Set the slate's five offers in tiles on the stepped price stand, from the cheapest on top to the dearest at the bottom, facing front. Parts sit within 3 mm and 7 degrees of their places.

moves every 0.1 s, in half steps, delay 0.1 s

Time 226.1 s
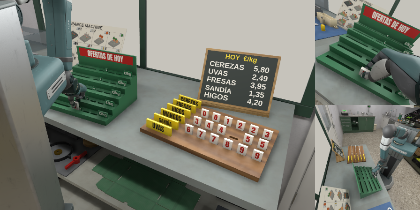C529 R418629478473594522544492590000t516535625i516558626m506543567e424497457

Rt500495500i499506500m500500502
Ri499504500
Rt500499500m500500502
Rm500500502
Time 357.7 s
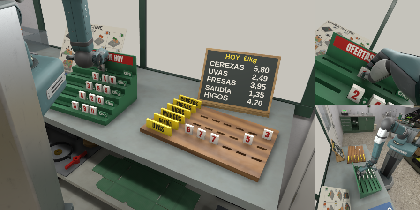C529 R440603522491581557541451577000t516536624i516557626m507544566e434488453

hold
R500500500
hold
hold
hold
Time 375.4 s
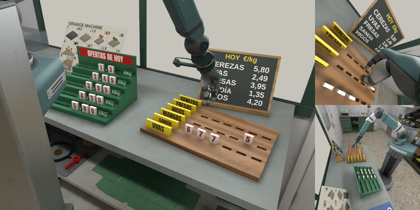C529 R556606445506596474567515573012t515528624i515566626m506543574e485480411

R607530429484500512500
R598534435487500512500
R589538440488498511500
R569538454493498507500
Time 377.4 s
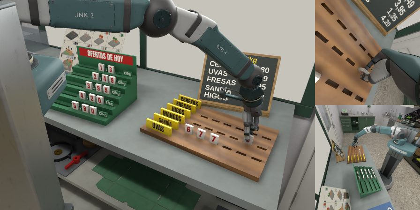C529 R586630424494591460562535570005t515532624i515560626m506543574e501526401

Rt500504500i501493500
Rt500501500i500496499
Rt501505498i501493497m500500499
Ri501493497m500500497
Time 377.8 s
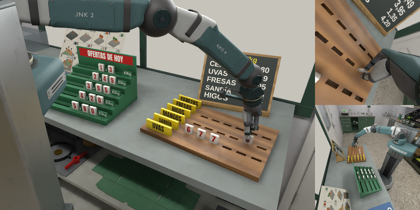C529 R586629425494591460562535570002t515533625i516556627m506543574e501525401

R496498501t501507498i501496498
R489494505500498500500t501506498i501497498m500500497
R484492507i500497498m500500497
R486494505
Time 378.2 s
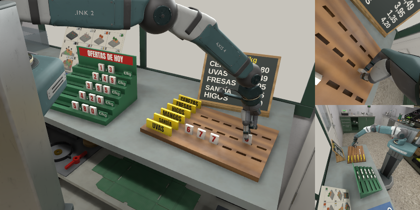C529 R584629426495591460562534571001t516533625i516554626m506543570e501524401

R490492504t499506498i501497498m500500497
R494484503499498501500
R491474503
R489466505500500500500
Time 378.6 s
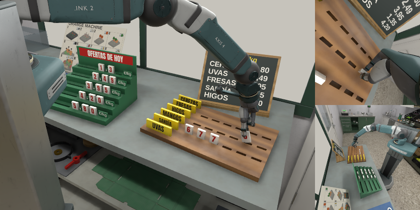C529 R583626427495591460561535571001t516533624i516554626m506543567e501519402

R476454515501500499500
R455442528503500497500
R431438543506502495500
R411440551510502493500
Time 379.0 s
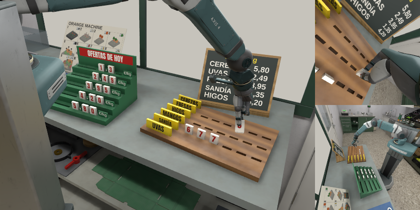C529 R573614433498593463562531572000t515533624i517553626m506543567e496499405

R401446558512502492500
R395454561513502493500
R392462563514500495500
R392466563514498495500
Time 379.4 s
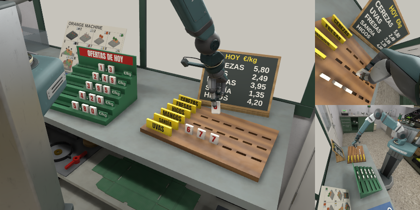C529 R554605444503596471564521574000t515533624i517553626m506543567e487483409

R391468565516498496500
R392470566516498496500
R392474566517496498500
R391476568517494498500
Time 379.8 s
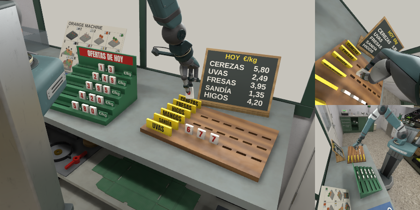C529 R532598458508598482563509577000t515533624i517553626m506543567e475470414

R389478569520494498500
R389480569521494499500
R391482568520492501500
R391484568520490503500
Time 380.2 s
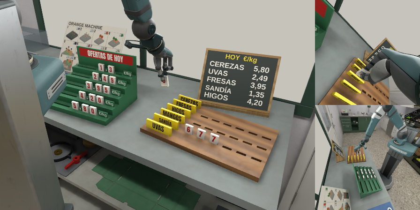C529 R508593473510599497560496580000t515533624i517553626m506543567e463464420

R389486569520490503500
R389490569521490505500
R389494572521488508500t501506499i500498498m500501499
R389498572521488508500
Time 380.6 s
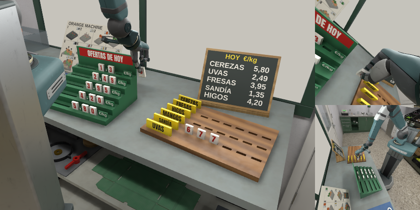C529 R485590488507599513554485583000t515533624i517553626m506543567e452461425

R396502568520488509500
R405508565518490510500
R426516556515492508500
R452524540510494505500
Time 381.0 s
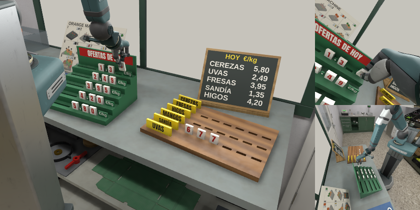C529 R463592504499596527548476585001t515533624i516553626m506544566e442466435

R475518523506498503500
R490508510
R496502501501500501500
hold
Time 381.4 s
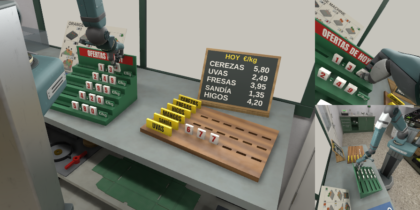C529 R460594507497595530547475585001t515533624i516553626m506544566e441469438

hold
R504506507501504504500
R509516516501508510500
R511520517500508511500
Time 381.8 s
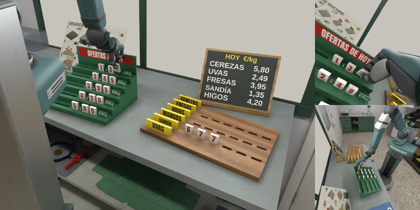C529 R460595508496595530549476583001t515533624i516553626m506544566e442469439

R505520511
R503516506
R500512503
R500510503t501506498i500499498
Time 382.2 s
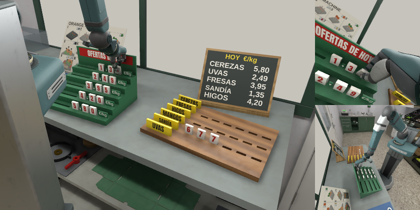C529 R461599510493595530553478582001t515533624i516553626m506544566e443473441

R501508501
R501508504509500497500t501507498
R500506506520498492500
R500506506524496488500
